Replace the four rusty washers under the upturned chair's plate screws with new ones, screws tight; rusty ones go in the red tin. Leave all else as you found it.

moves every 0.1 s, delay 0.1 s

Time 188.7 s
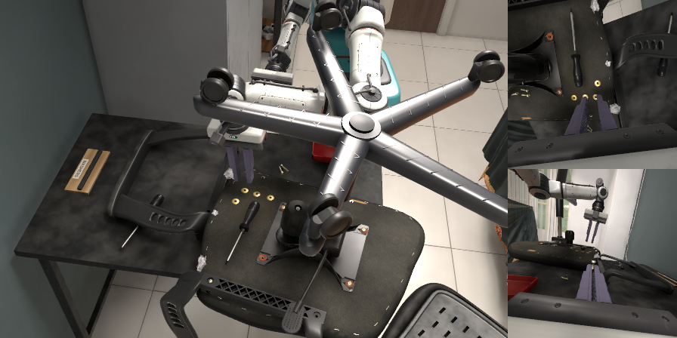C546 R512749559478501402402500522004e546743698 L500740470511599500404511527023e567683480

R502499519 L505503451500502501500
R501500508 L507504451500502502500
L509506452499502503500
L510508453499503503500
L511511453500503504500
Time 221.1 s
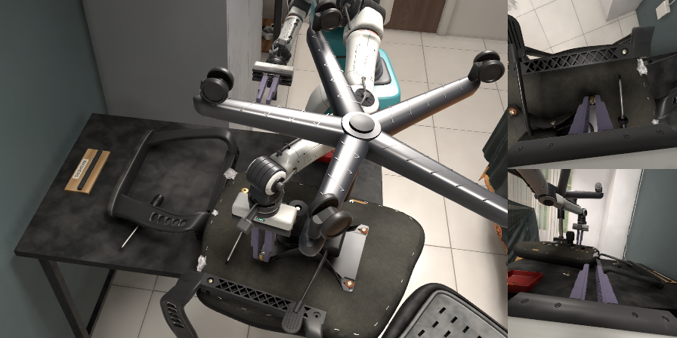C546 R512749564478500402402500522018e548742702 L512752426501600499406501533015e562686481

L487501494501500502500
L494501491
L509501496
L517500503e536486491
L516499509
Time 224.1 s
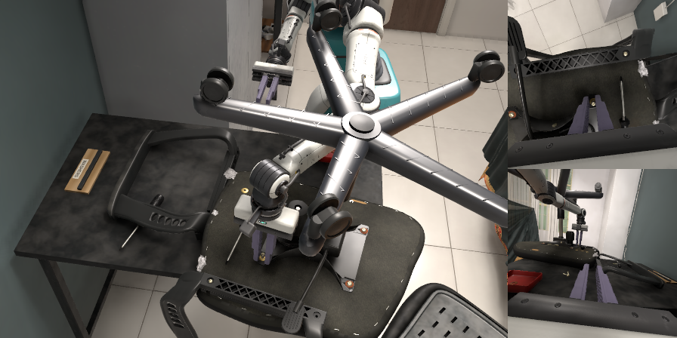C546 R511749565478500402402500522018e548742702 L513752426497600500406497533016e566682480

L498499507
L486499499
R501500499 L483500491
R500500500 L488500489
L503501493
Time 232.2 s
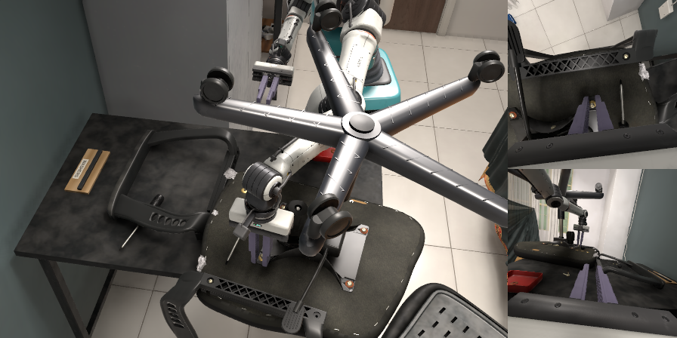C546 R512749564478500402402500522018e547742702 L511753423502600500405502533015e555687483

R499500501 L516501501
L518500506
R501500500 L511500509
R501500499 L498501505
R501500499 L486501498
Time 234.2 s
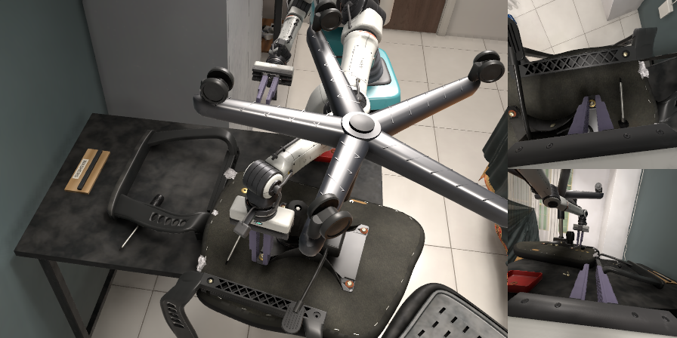C546 R512749565478500402402500522018e547742702 L511753424502600500405502532015e558688483

L501501496
L515500501
L520500506e537493491
R501500500 L513500509
L501501507
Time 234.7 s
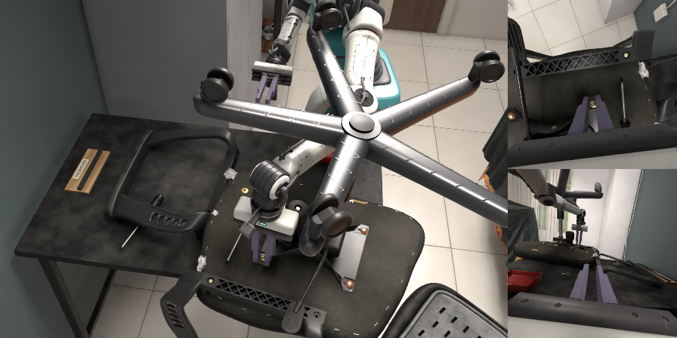C546 R511749565478500402402500522018e548742702 L512753424498600500406498533016e562686481

L487501500
L483501493
L488501492
R499500500 L500501495
L514501500
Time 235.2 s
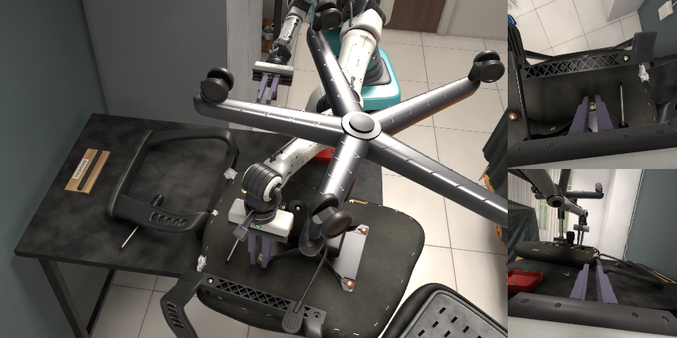C546 R512749565478500402402500522018e548742702 L510753422501600500405501532014e554687483

L518500505
L514500509
L504501507
L490501501
L484501494
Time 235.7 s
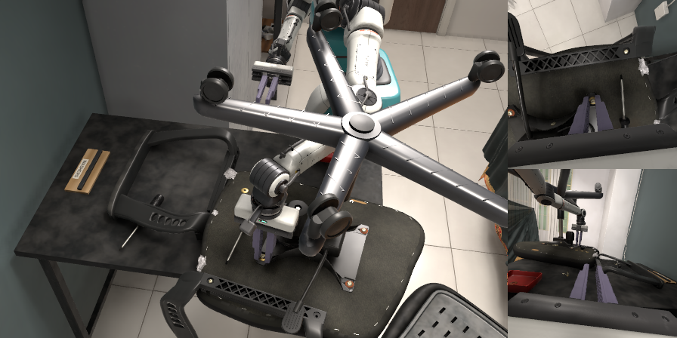C546 R512749565478500402402500522018e547742702 L512753425499600500405499533014e564686481

L486500492
L496501494
L510500498
R500500501 L519500504e538493491
L515500508e534487491
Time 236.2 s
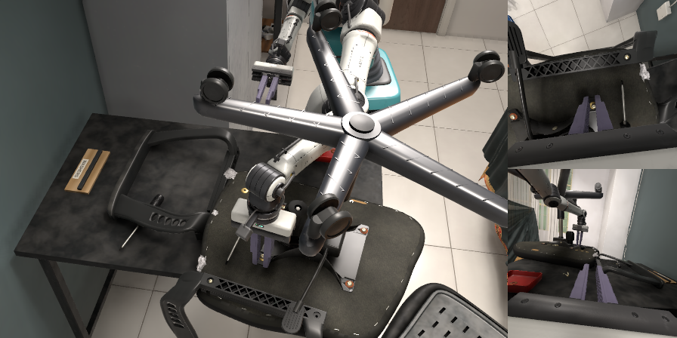C546 R512749565478500402402500522018e548742702 L512753423498600500406499533015e561686481

R501500499 L507501508
L492501503
L484501496
L486500492
R499500501 L494501494
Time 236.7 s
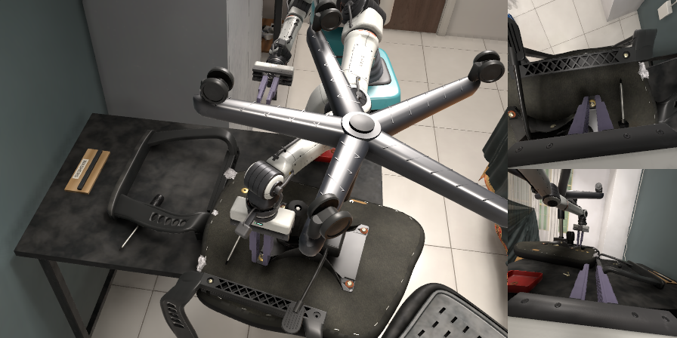C546 R512749564478500402402500522018e547742702 L511753423501600500405501532015e554686483

L509501499
L519500504
L516500508
L508500508
R501500499 L493501503
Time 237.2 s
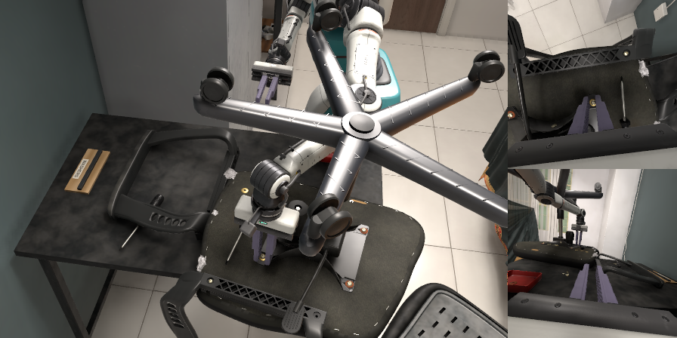C546 R512749565478500402402500522018e548742702 L512753425498600500406499533015e565685481

L484501496
L485501492
L495501493
R499500501 L509500498
L514500504
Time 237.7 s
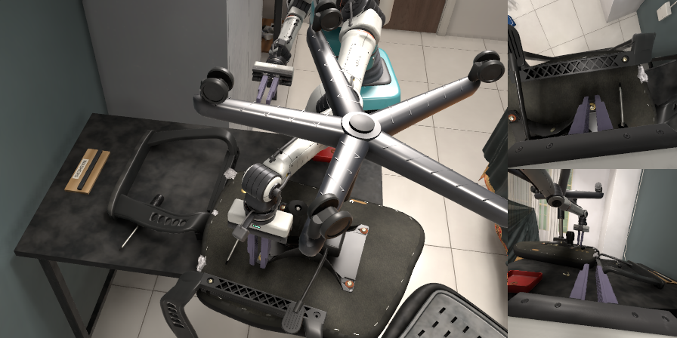C546 R512749565478500402402500522018e548742702 L511753423500600500406500533014e557686482

L504500506
R501500499 L501500505
L500500502
hold
hold
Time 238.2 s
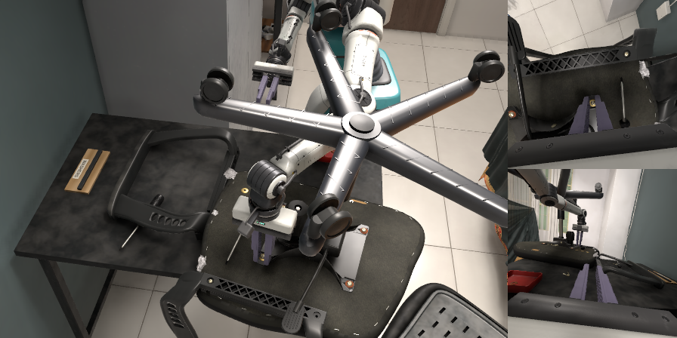C546 R512749564478500402402500522018e548742702 L512753424500600500406500533014e561686482

L494501502
L489501502
R499500501 L488502496
L489501493
L501502496
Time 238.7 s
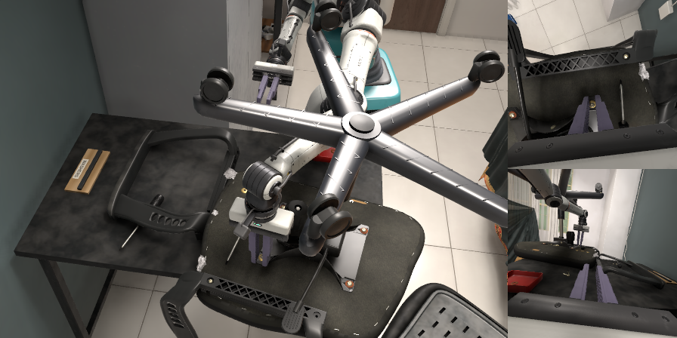C546 R512749565478500402402500522018e548742702 L510753423502600500405502532015e553686483

L514502501
L518501506
R501500499 L512501509
L500502507
L488502500
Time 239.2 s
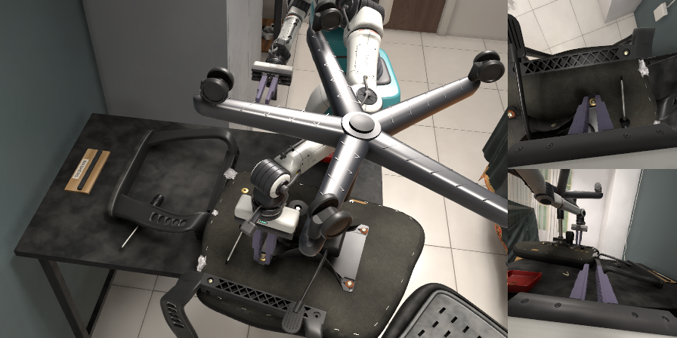C546 R511749565478500402402500522018e548742702 L512753425498600499406498533015e564685481

L484502493
L489501491
L501502495
R499500501 L513502501
L510501505
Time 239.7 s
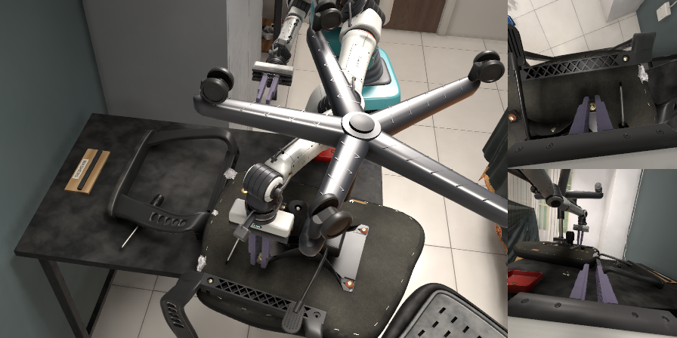C546 R512749565478500402402500522018e548742702 L511753423500600500406500533014e555687483

L501501506
R501500499
hold
hold
hold
L495501502
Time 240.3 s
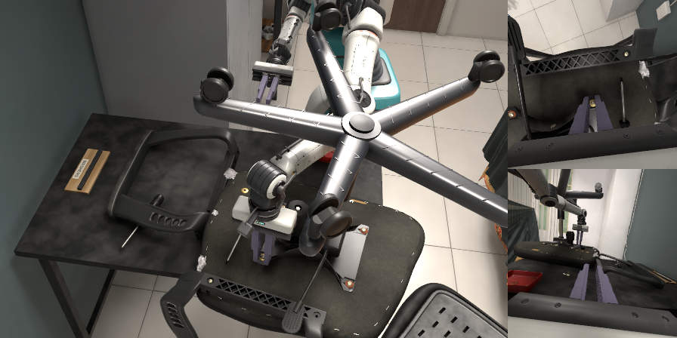C546 R512749565478500402402500522018e548742702 L512753424500600500406500533014e560687482

L489501502
R499500500 L488502496
L489502493
L500502495
L513502500
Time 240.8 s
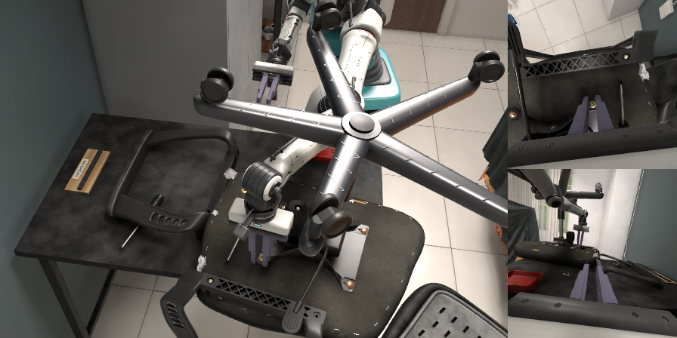C546 R512749565478500402402500522018e548742702 L511753423501600500405501532015e555687483

L517501505
L512501508
L500502505
L488502500
L484502493
